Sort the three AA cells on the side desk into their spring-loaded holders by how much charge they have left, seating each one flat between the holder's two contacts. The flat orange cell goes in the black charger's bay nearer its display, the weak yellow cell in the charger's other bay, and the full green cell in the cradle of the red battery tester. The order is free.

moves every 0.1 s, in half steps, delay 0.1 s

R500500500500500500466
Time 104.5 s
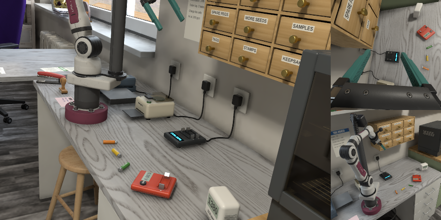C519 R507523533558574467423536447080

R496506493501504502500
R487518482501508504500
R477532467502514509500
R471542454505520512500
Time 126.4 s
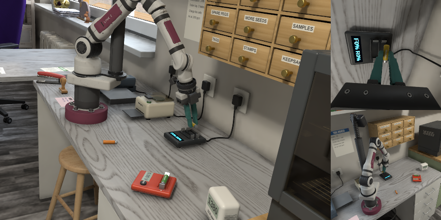C519 R537612536528595517582467547013

R504518502495498507500
R501520502497498505500
R500518500497500503500
R500516500498500501500
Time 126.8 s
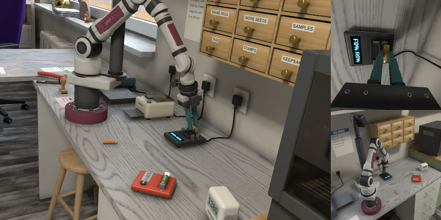C519 R538616536524596514583472548013

R500514500
R502512499
R502512499500500500510
R500508500500500500505
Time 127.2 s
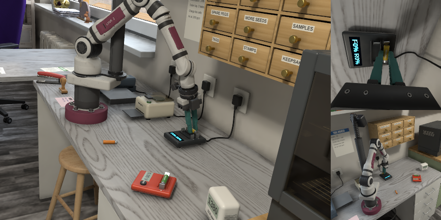C519 R538619536524596514583472548013

hold
hold
R500502500
R500494500
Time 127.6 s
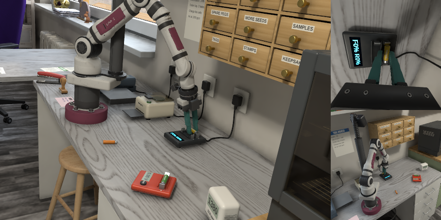C519 R538619536524596514583472548018

R500488500
R499486498
R499488498
R500492500
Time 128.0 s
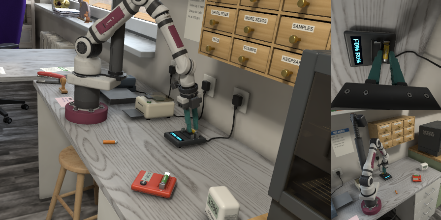C519 R538616536524596514583472549018

hold
hold
R500500500500500500482
hold
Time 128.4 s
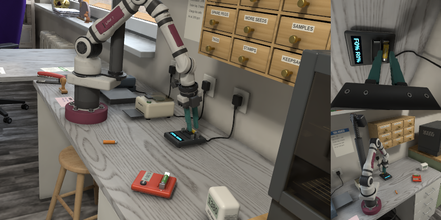C519 R538616536524596514583472549013

hold
hold
hold
R500504497
R500510494
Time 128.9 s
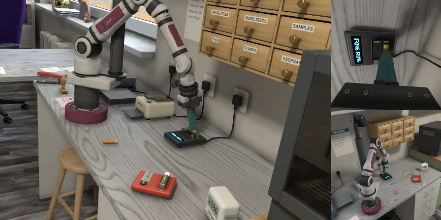C519 R538616536524596514583472549000

R502512496
R502510499
hold
hold
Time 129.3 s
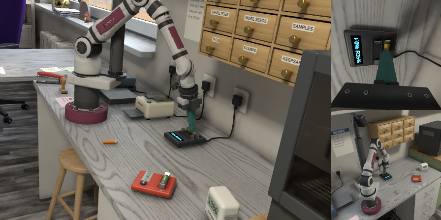C519 R538617535524596514583472549000

R497488500499500498500
R492472497497500497540
R472458489492490497500
R448450482484476500500
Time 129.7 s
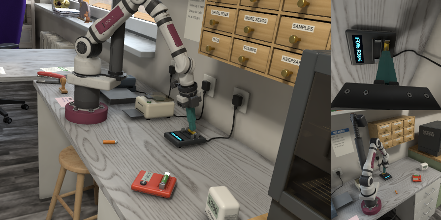C519 R536613535525596513582472550000

R421460473477458507500
R402476465472440513500
R392492463473430521500
R387502463475428526500
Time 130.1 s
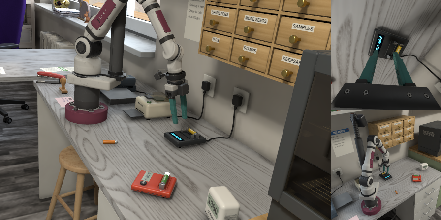C519 R518606528518598503560486579040

R387508463479428528500
R387512463482428531500
R387514463487434534500
R389518463493440535500
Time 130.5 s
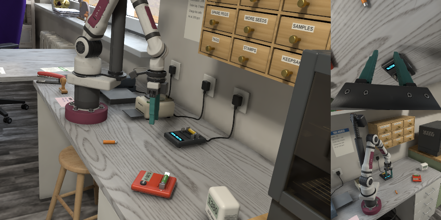C519 R494608520499600494511506599040

R398520467498452531500
R407522472501466528500
R422520480504480523500
R439518484504492517500
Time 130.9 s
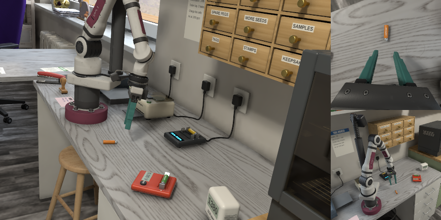C519 R473612514482598491479505598040

R456516488503500513500
R469512492502504509500
R483506496
hold
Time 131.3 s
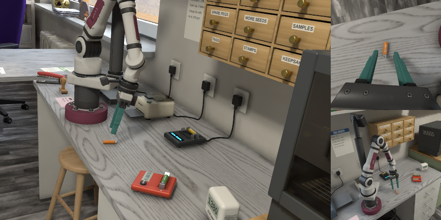C519 R465615512475597494478500598040

hold
R500500500500500500500
hold
hold
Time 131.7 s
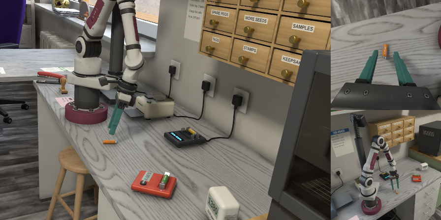C519 R464616512475597494478500598040

R499512498500500500492
R499526498
R499536498
R499540498
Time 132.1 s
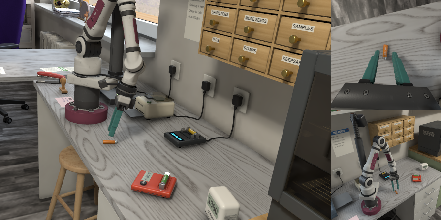C519 R464619511475597494478500598032

R499534498
R500522500
R500512500
hold
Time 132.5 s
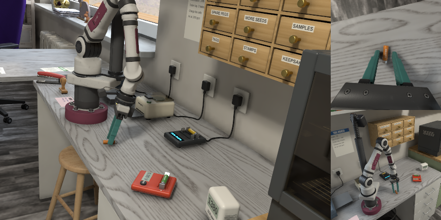C519 R464626511475597494478500598032

hold
R500498500500500500468
hold
hold
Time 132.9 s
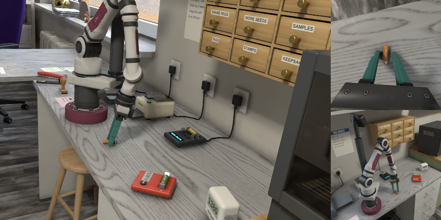C519 R464626511475597494478500598032

hold
hold
hold
hold
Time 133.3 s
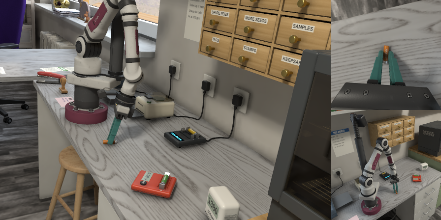C519 R464626511475597494478500598013

hold
R503486500497500497500
R508468501495500494500
R525452505489502491500
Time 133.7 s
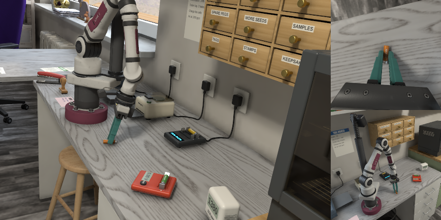C519 R464624511476597493478502598013

R545444509488510489500
R565448518493530485500
R586456524498548483500
R597466530506560482500
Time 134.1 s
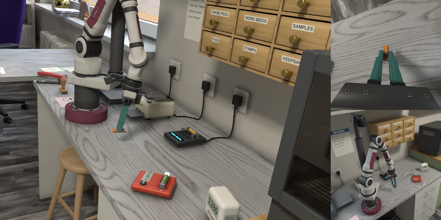C519 R476612514483598488494511599013

R604476535514568483500
R605486536523574483500
R606490538528574484500
R609494538532572485500
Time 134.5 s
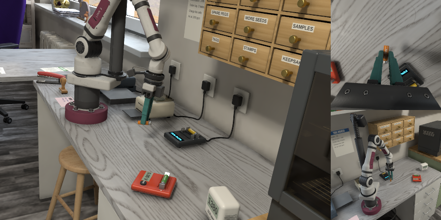C519 R498607521492600505545499589013

R608500537535566489500
R601506535532556491500
R590510531528542492500
R573512524520528493500
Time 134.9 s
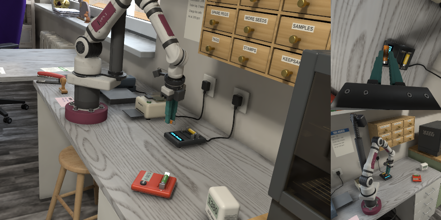C519 R520608529505596528578479559013

R558514519515516495500
R542514512509506495500
R528512508
R514506504
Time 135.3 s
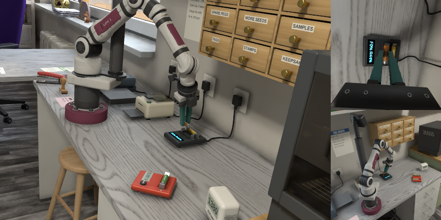C519 R531610533510592537583471548013

R506502500
hold
hold
R500510503498500504500
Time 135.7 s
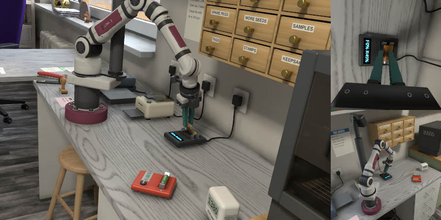C519 R532611533511592537583471548013

R501518504495500507500
R503520503495500507500
R501520502
R500516500
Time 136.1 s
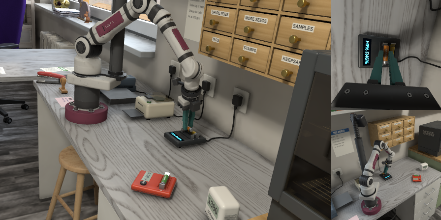C519 R532615534507594534584476549013

R500512500
R502512499
R502512499500500500510
R500508500500500500504
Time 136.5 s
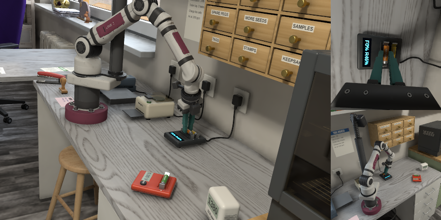C519 R532618534507594534584476549013

hold
hold
hold
R499492498
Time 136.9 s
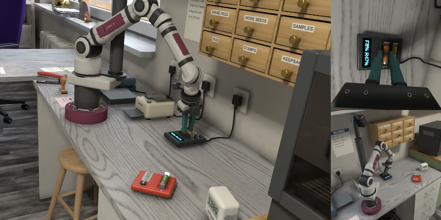C519 R532618534507594534584476549017

R500486497
R500486497
R500488500
R500492500
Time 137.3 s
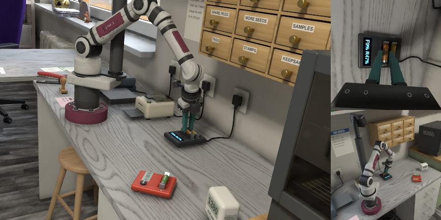C519 R532615533507594534584476549017

hold
hold
R500500500500500500483
hold
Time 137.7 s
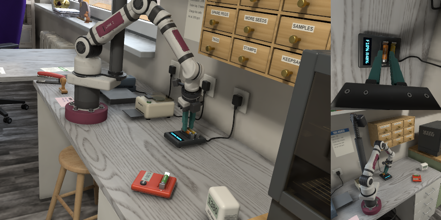C519 R532615533507594534584476549017

hold
hold
hold
hold
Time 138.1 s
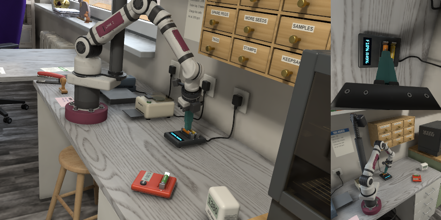C519 R532615533507594534584476549000

R498502501
R497506503
R497510505
R497512505
R498512501
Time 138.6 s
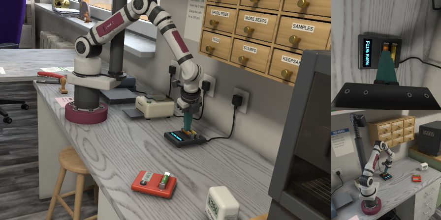C519 R532617534507594534584476549000

hold
hold
R499492498499500498500
R496478495496500495500
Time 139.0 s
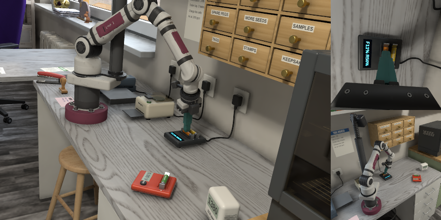C519 R532616534508594534584475549000

R492464491495502488500
R490460488493506480540
R485460486489506475540
R482460482486508475540
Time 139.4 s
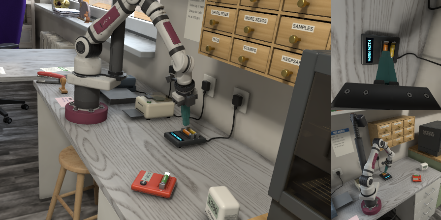C519 R529608532522593528581466548002

R479460479483508477540
R476464478484508482540
R473468478487508488540
R473470478488508492535
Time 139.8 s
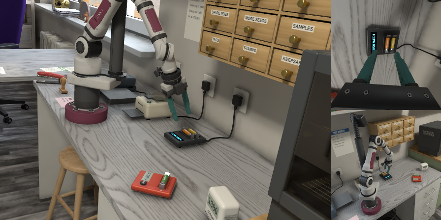C519 R524600527537591515579460547059

R479478484492508494500
R484484487496506498500
R490492495
R497498500500500500500
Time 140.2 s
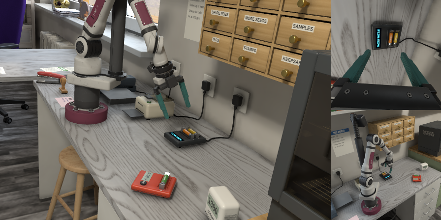C519 R520596524540591510580460545080

hold
hold
hold
hold
hold
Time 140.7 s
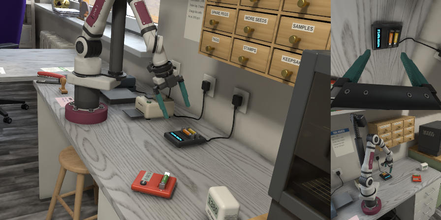C519 R520596524541591510579459545080

hold
hold
hold
hold
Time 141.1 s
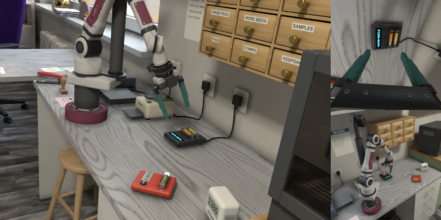C519 R520596524541591510579459545080

hold
hold
hold
hold
hold
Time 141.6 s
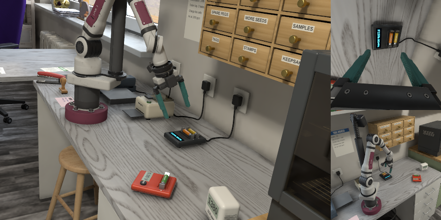C519 R520596524541591510579459545080

hold
hold
hold
hold
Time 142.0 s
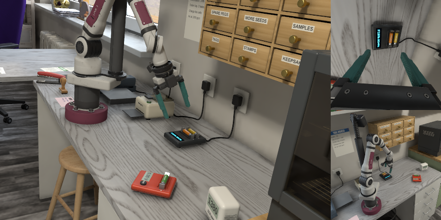C519 R520596524541591510579459545080

done
